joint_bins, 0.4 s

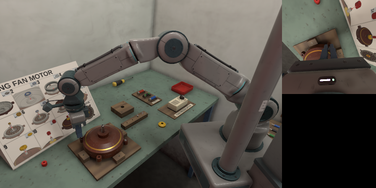R joints -75 55 13 64 -12 62 -21, 152 650 80, -1 0 -100, 94 33 -1, 8. Torso joints 514. Camera -416 515 590, 85 -16 -51, -16 -99 5

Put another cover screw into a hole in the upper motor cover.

128 130 128 129 128 125 128 1 128
